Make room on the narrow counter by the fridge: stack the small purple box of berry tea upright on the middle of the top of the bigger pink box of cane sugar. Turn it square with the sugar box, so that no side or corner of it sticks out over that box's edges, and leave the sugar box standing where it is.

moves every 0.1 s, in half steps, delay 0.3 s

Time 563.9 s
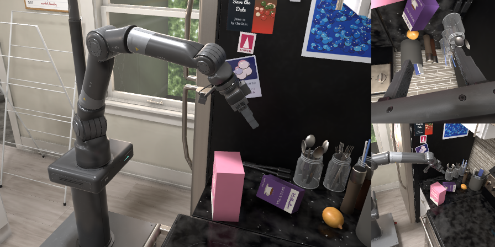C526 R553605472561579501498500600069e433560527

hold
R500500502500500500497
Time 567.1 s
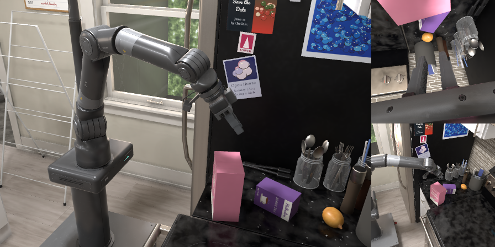C526 R543606460561579499502500600021e429560525

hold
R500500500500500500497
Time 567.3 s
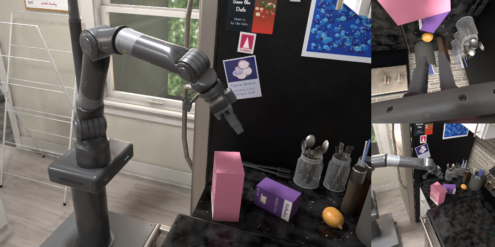C526 R543606460561579499502500600018e429560525

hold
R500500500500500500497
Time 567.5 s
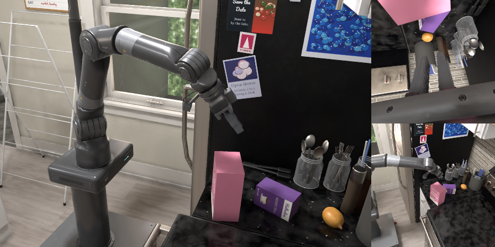C526 R543606460561579499502500600015e429560525

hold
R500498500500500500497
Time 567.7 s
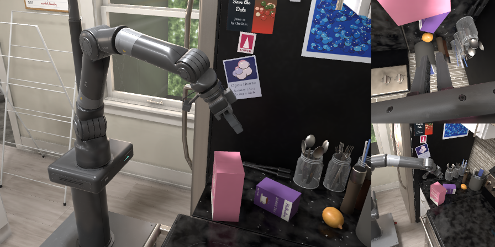C526 R543606460561579499502500600012e429560525

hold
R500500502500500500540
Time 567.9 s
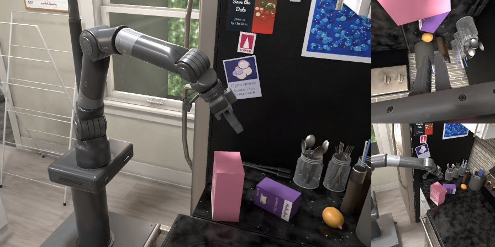C526 R543606460561579499502500600008e429560525

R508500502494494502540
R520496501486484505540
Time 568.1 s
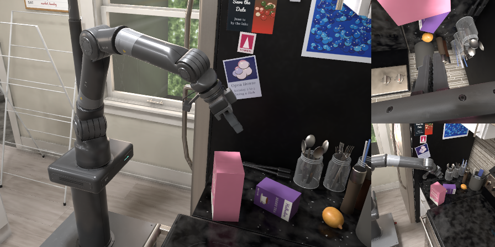C526 R543606460561579499502500600000e429560525

R536496500474468509540
R548500502463454512540
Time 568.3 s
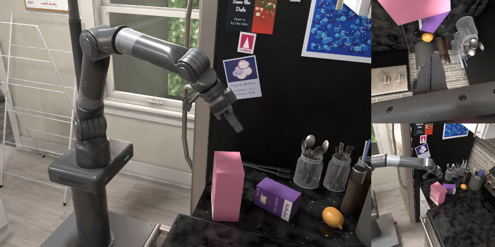C526 R543606461561579499502500600000e429560525

R554506503455442516540
R554512503451434518540
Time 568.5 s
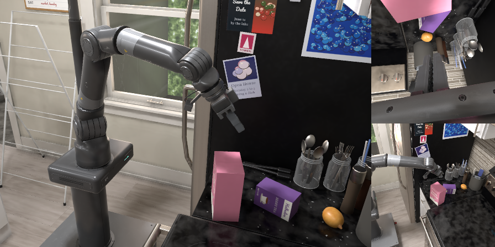C526 R545606461560580498497504600008e430561524

R552518502451430520540
R550524502451428522540
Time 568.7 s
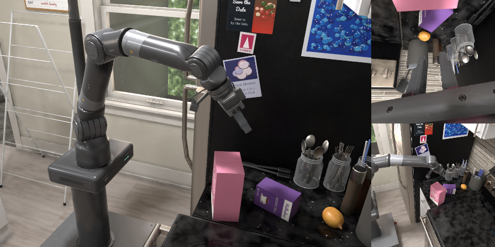C526 R549606461557582497481516597026e435563522

R546530504455428522540
R546536504457426522540
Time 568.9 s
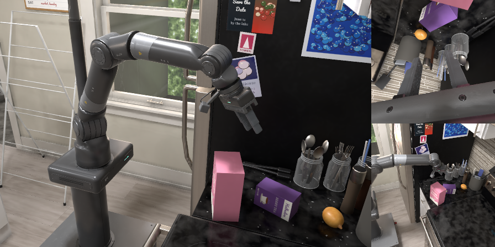C526 R555607461552585496458530586044e440566519

R542540502459426524539
R542548502461426526500
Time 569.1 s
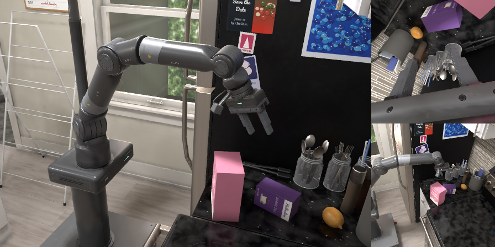C526 R560609461547588493436539566062e446571516

R540556502463424526500
R538566498465422526500
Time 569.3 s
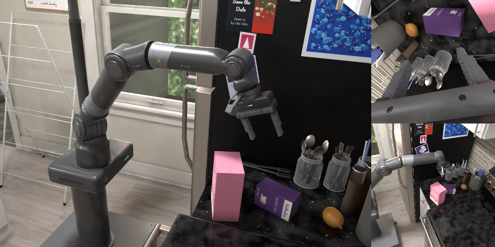C526 R564613462542590492419542541080e452575514

R536578498469422527500
R534592496471422527500
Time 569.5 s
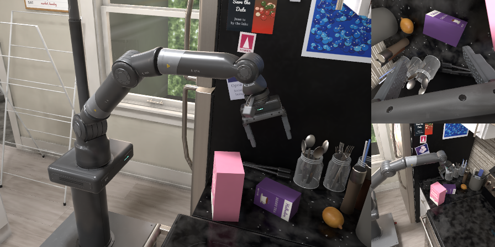C526 R569618462537592489408538512098e458580513

R530602497475430525500
R522604493481440523500
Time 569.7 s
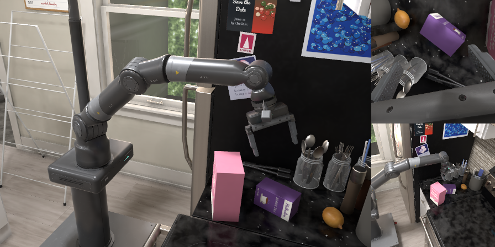C526 R573624462532594487406529482110e464586512

R516592495487456517500
R510568496492472510500
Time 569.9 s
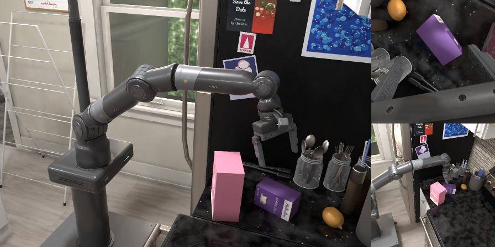C526 R576633462526595486413517454110e470592511

R504536496494486504500
R502518498
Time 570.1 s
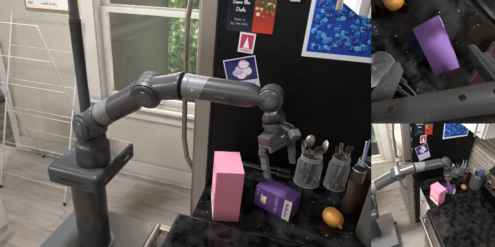C526 R579644461522596484424506435110e473597510

hold
hold
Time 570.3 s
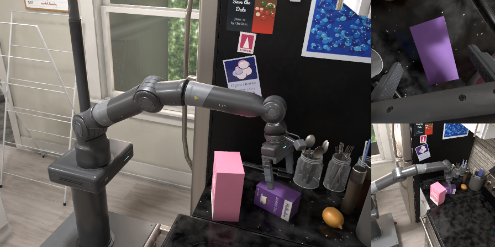C526 R580652461520597483432501427110e475600509

hold
R500500500
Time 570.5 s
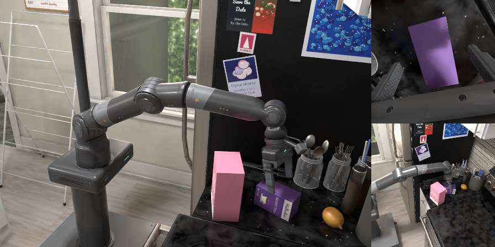C526 R580654461519597482434500425110e475600509

R502512498
R504526494
R508548490502500500500
R510558490502500500476
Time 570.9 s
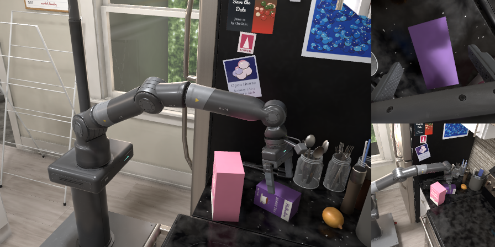C526 R580654461519597482433500425110e475600509

R512562489
R510552492
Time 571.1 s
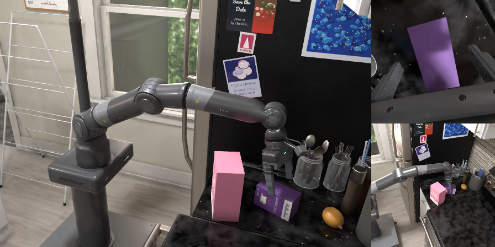C526 R580657460519597482433500425110e476601508

R508540494
R506528496
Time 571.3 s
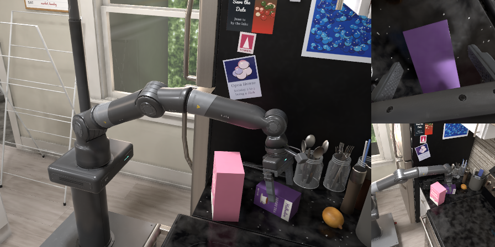C526 R581663459519597483433500425110e477604507

R504514498
R502506498
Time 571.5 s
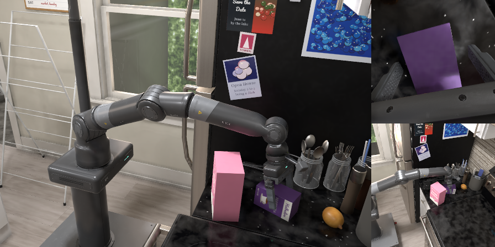C526 R582668458519597483433500425106e478607506

hold
R498500500500500500474
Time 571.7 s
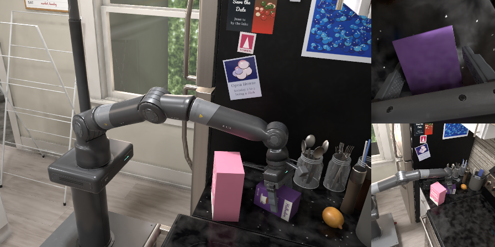C526 R583671457519597483433500425088e479608506

hold
R500498500
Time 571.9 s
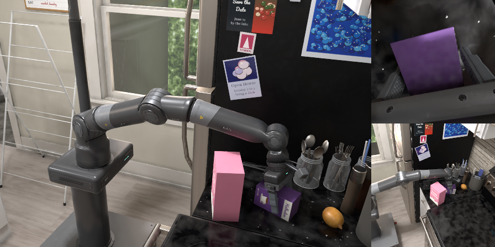C526 R583672457519597483433500425086e479609506

hold
hold
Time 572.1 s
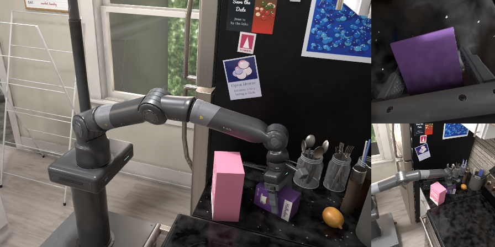C526 R583672457519597483433500425086e479609506

hold
hold
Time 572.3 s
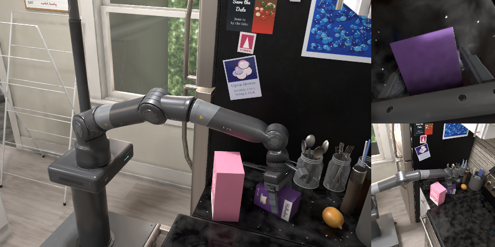C526 R583672457519597483433500425079e479609506

hold
hold
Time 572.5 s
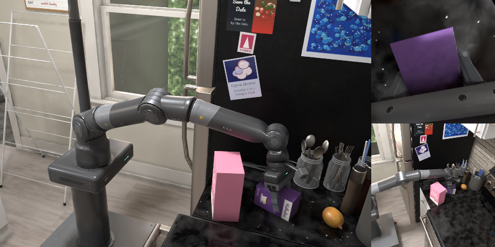C526 R583672457519597483433500425065e479609506

hold
R498482500
R498462500
R496432500
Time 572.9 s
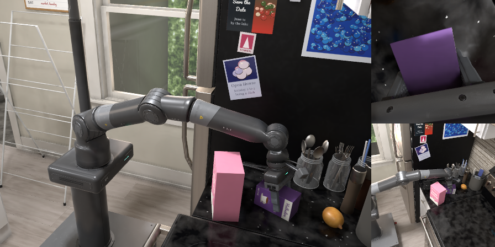C526 R583672457519597483433501425064e479609506

R494412500
R490394500
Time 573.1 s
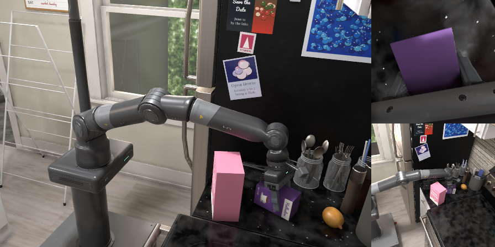C526 R583670457519597483433500425064e479609506

R488388503498500500500
R484386501488508499500
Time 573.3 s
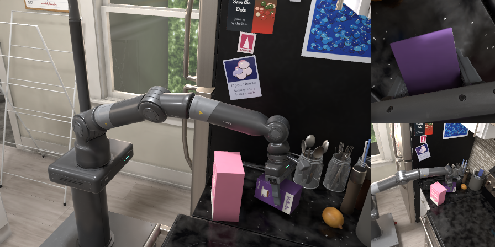C526 R583663457519597483433500425064e479607506

R478388497474516497500
R468392492460524496500
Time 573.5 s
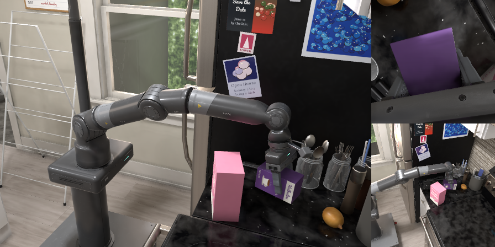C526 R582652457520597483433501425064e479606508

R461398490452528492500
R457412490445530489500
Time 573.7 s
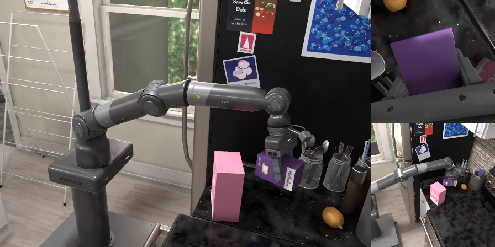C526 R580640457520595478431497428064e479603510

R453426490445530485500
R450438492445528485500
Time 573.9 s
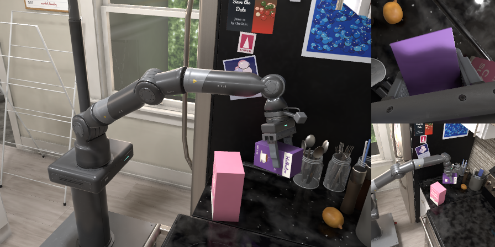C526 R577630456519590462425488435064e475594515

R448446492443528483500e459442568
R448454494443526481500
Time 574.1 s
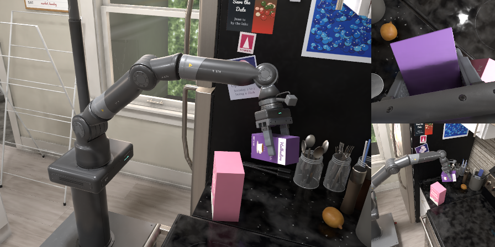C526 R572621455517580443418480447064e469584522

R446460497443524479500
R442466499443522479500
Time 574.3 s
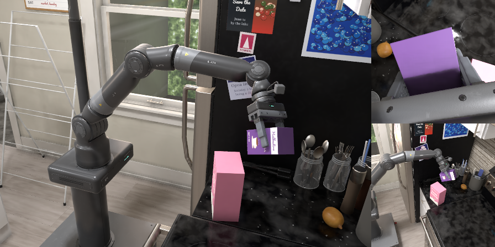C526 R567615454515567427412476460064e464576530

R440472501443520479500
R436476501443518477500
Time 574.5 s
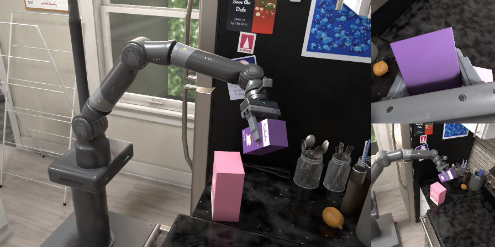C526 R561611453513549414407476473064e461571536

R434482503443516477500
R434490503445512477500
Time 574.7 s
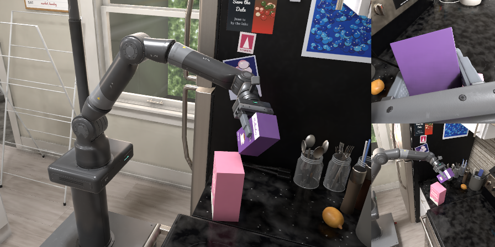C526 R555608453509530405403479484064e458568542

R440496505449508478500
R452502504459506484500
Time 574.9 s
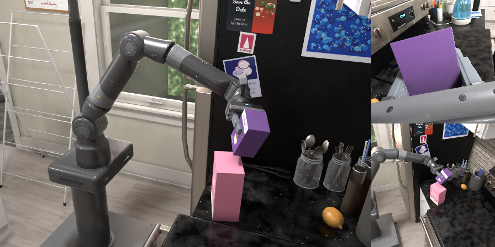C526 R549605453505510401401485493064e457567546

R468506505471504489500
R484504503486502495500
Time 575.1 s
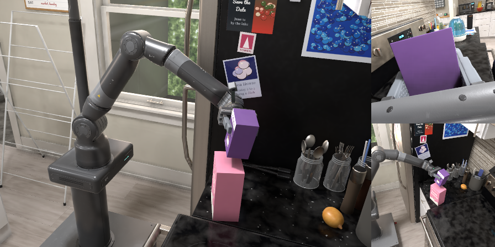C526 R542604454502491400400493499064e458567549

hold
hold
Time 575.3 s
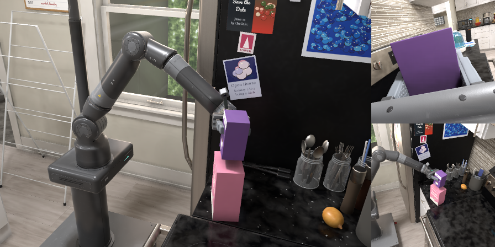C526 R538605454499478403400498501064e459567549

hold
R500510498500502498500
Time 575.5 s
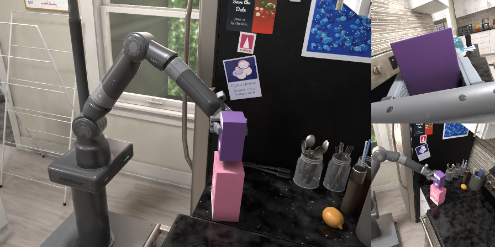C526 R536605454499474404400500502064e460568550

R500520498
R502526498
R502524500500502500500
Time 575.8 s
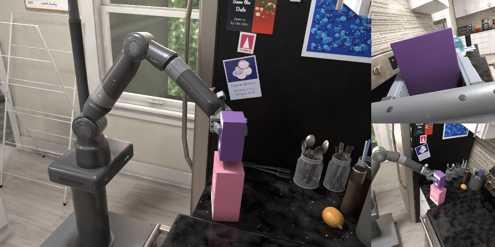C526 R536605454498474403400499502064e460568550

R500520500
R500514500
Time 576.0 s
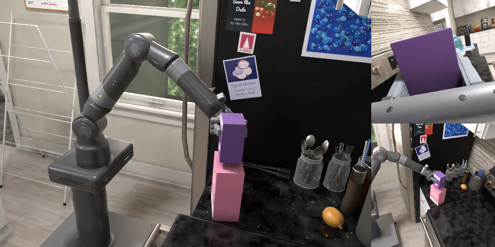C526 R536607454497474404400500503064e462569549

hold
hold
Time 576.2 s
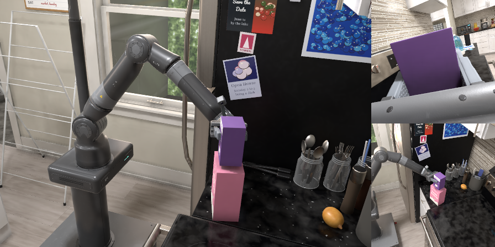C526 R537610454497474404400500503064e463570549

hold
R500502500500500500513
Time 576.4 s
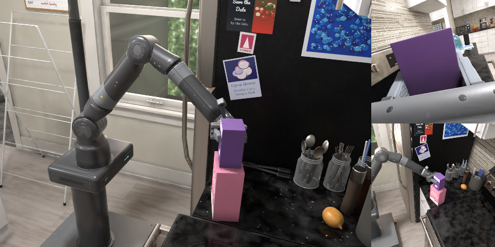C526 R537611454496474404400501503064e464571549

hold
hold
hold
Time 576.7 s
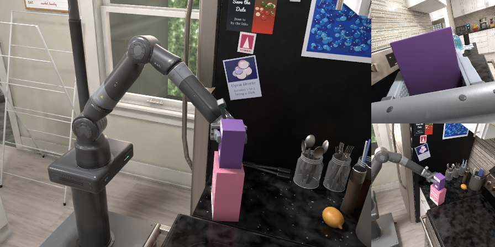C526 R537611454496474404400500504064e464571549

hold
hold
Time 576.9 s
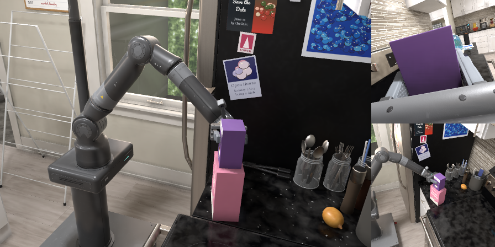C526 R537612454496474404400500504071e464571549

R500496500500500500533
R500484500
R500468502
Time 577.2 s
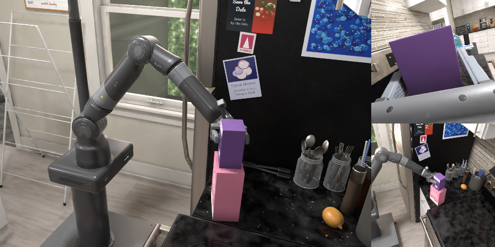C526 R537612454496474404400500504077e464571549

R500446504
R498428504
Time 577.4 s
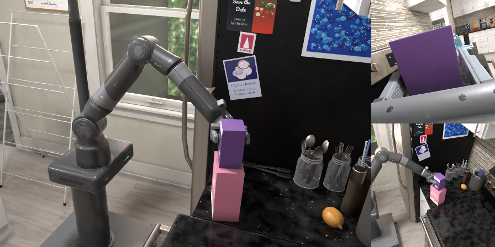C526 R537612454496474404400500504085e464571549

R498412504
R498408504
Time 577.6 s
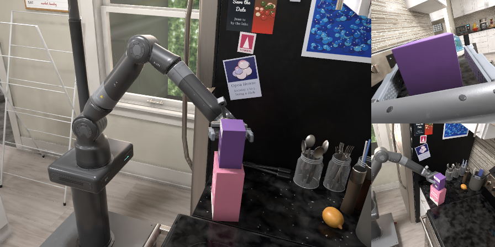C526 R537609454496474404400500504103e463570549

R500410504
R498418504
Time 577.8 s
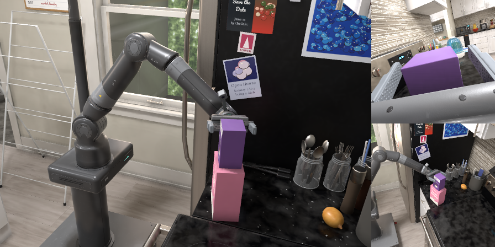C526 R537602455497474404400500503110e460568550

R500434504
R500454502
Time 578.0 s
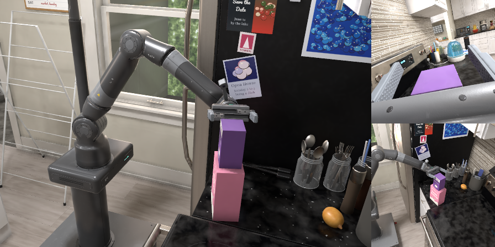C526 R537593455496474404400500504110e456565551

R500478500
hold
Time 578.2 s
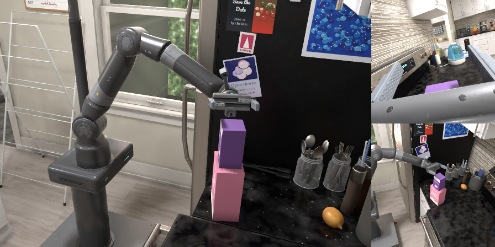C526 R537584455496474403400500504110e453564551

R500498500
hold
